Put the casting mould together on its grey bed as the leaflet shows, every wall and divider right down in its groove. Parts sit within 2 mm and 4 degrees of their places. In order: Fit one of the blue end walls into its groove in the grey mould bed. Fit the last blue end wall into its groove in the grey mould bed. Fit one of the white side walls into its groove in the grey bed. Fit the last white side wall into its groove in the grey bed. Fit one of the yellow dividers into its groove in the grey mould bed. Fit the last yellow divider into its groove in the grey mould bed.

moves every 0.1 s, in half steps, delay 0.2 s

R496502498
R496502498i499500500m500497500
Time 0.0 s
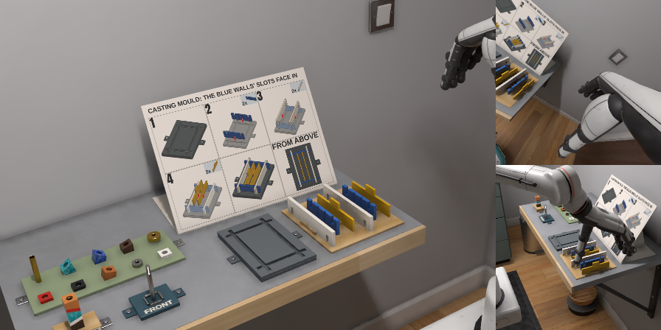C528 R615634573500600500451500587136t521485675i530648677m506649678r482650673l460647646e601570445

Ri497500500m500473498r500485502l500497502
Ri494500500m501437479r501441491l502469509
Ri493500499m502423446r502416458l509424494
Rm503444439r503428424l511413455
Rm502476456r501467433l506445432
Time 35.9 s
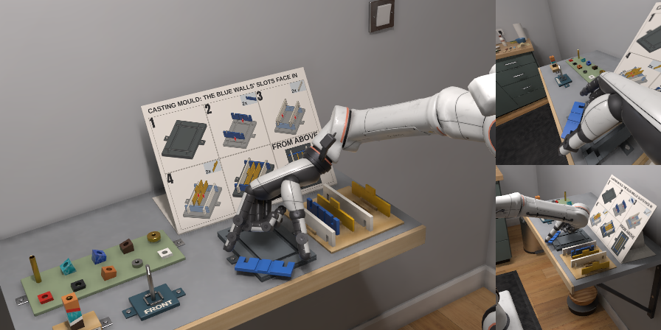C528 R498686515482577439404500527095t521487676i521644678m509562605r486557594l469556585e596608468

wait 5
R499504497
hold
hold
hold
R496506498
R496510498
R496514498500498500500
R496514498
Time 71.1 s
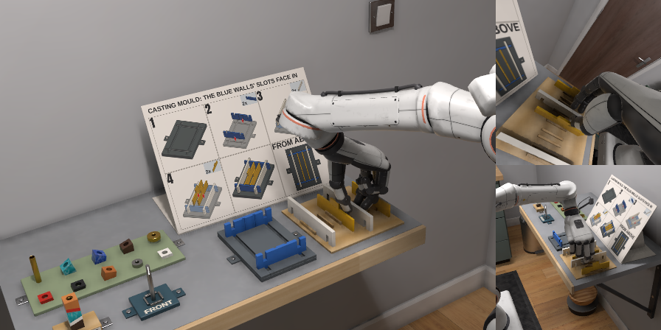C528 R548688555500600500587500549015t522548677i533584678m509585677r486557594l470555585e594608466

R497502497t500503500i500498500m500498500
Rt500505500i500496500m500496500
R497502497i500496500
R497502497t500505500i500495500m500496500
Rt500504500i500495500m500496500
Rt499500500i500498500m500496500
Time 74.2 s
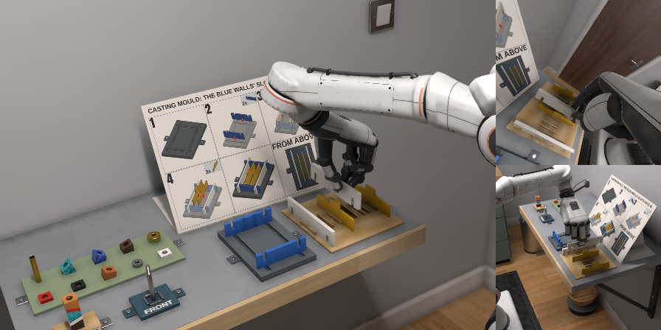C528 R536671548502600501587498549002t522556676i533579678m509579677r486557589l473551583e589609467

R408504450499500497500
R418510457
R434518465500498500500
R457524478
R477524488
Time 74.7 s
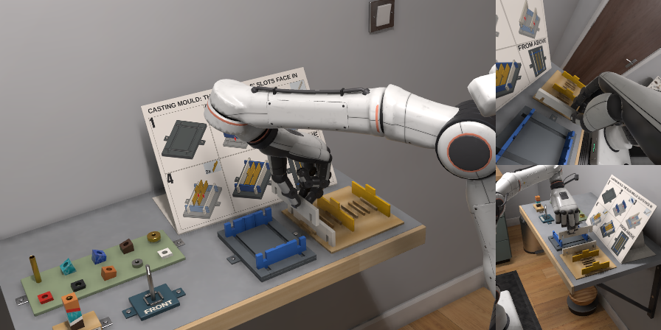C528 R514672535505600502587495549002t522556676i533579678m509579677r486557589l473551583e574613470

R491516496
hold
hold
hold
hold
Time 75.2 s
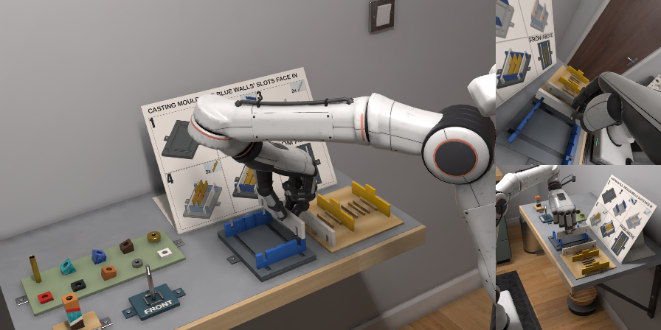C528 R510676533504600503587495549002t522556676i533579678m509579677r486557589l473551583e572614470

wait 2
R497502497
R493504495503502499500
R493506497
R494506498503500499500
R497506497
R499508497
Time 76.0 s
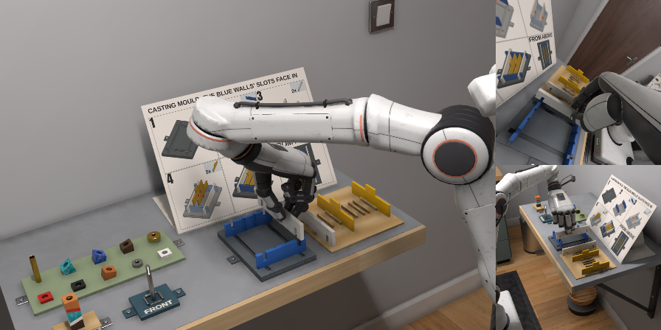C528 R509677533505600504587494548002t522556676i533579678m509579677r486557589l473551583e572614470

R498510499
R498508499
R496508498
R498508499
R498510499
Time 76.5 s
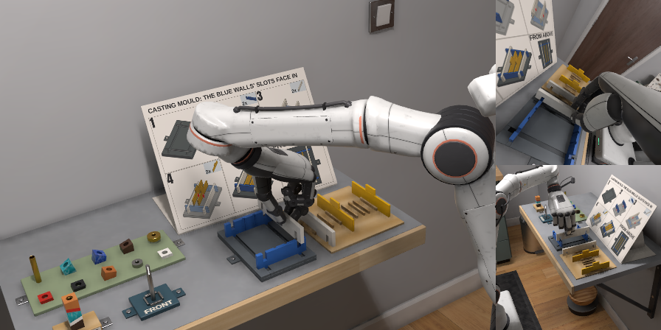C528 R509679533505600504587494549002t522556676i533579678m509579677r486557589l473551583e572614470

R498510499
R497510497
R499508497
R498508499
R498508499
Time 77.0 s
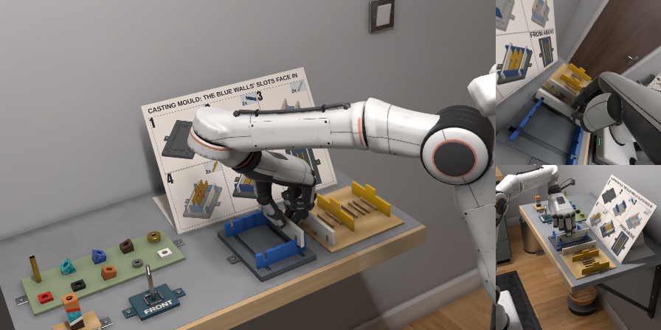C528 R509681532505600504587494549002t522556676i533579678m509579677r486557589l473551583e572614470

R496508498
R496506498
R498504499
R498504499
R498504499
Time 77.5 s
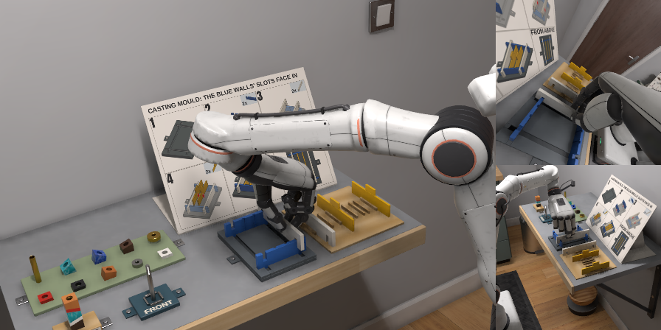C528 R509683533505600504587494549002t522556676i533579678m509579677r486557589l473551583e571614470

R498504499
R499504497
R499504497
R496504498
R496504498
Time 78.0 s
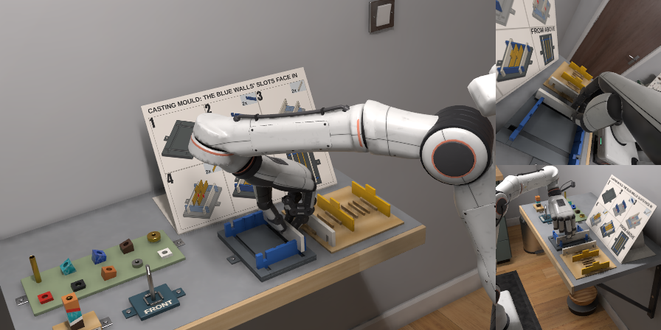C528 R509684533505600504587494549002t522556676i533579678m509579677r486557589l473551583e572614470

R498506499
R498508499
R498508499
R499508497
R498506499
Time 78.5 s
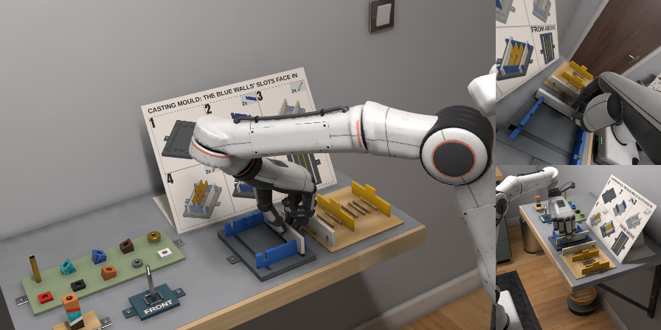C528 R509685533505600504587494549002t522556676i533579678m509579677r486557589l473551583e571614470

R498506499
hold
R499504497
R496504498
R496504498
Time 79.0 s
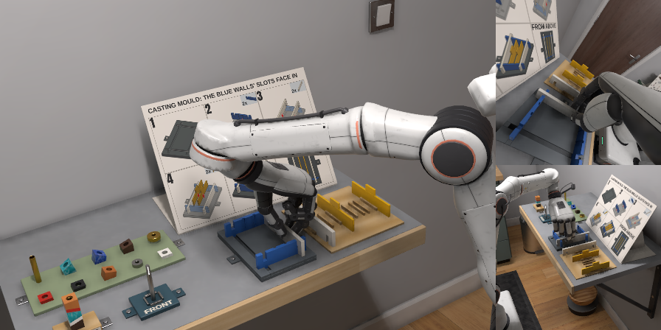C528 R509686533505600504587494549002t522556676i533579678m509579677r486557589l473551583e571614470

R498504499
R499504497
R498506499
hold
R498504499
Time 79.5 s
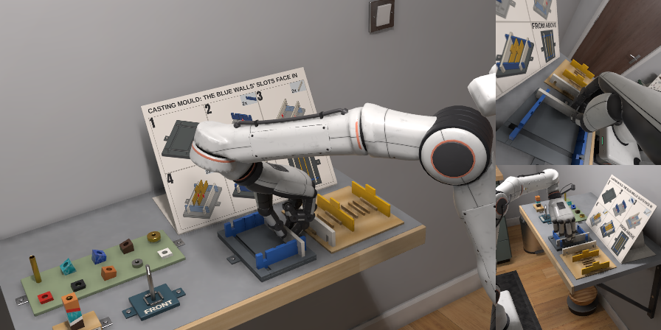C528 R509687533505600504587494549002t522556676i533579678m509579677r486557589l473551583e571614470

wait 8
Rt502518494i498491497m499492497l500499501
Rt500502500i500499500m500499500l500500501
Rt500499500i500501500m500501500l500501500
Rt500499500i500502500m500502500l501501500
Rt500499499i500502499m500502499
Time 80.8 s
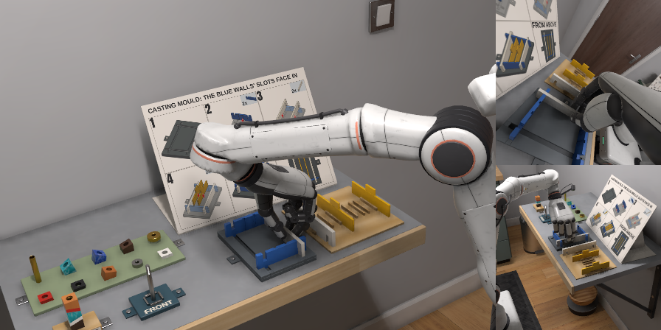C528 R509688533505600504587494549005t521554677i533580679m509580678r486557589l472551584e571614470

Rt500498500i500502500m500502500l501500500
Rt500494500i500505500m500505500r500500502l500501500
Rt500494500r500500503l499502500
Rm500503500
Rt500498500r499500503l500502500
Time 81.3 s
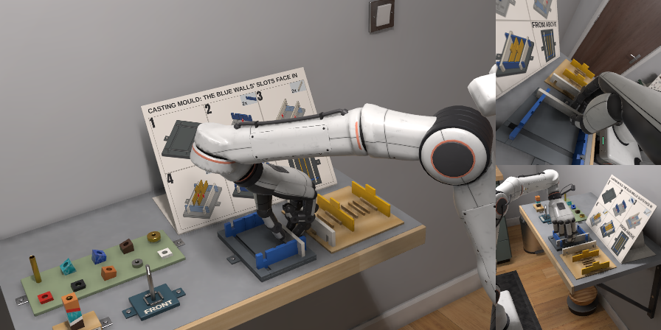C528 R509688533505600504587494549015t521549676i533585678m508585677r486557590l471552583e571614470

R496496498l500502500
R496482498l500502501
R500468500r500500501
R505460504l500501501
R514462517497500501500
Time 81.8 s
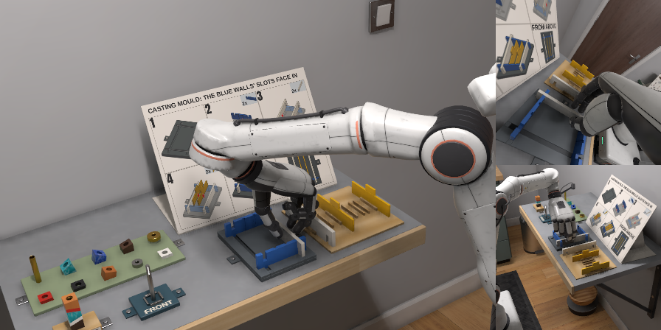C528 R509685533505600504587494549018t521547676i533586678m508586677r486557593l470555584e571614470

R534474538497500503500
R549488553496500505500
R554502558496500505500
R544512549497500503500
R528520531
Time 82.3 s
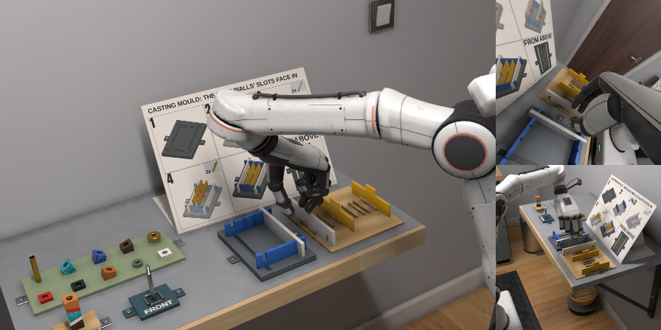C528 R519678543501600501587499549018t521547676i533586678m508586677r486557594l470555585e578612471

R512520514
R501512503
R498504499502500501500
hold
hold
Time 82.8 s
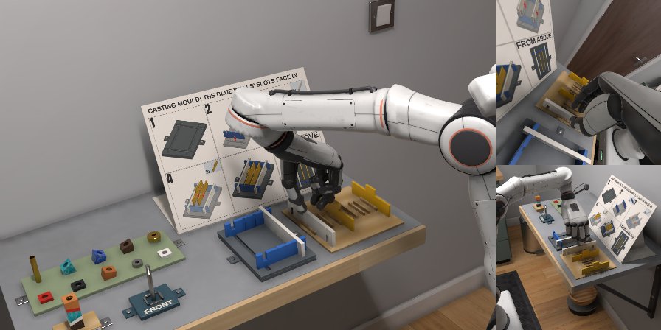C528 R523682548500600500587500549018t521547676i533586678m508586677r486557594l470555585e580612472

hold
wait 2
R498518499
R500532500
R500536500
R498528499
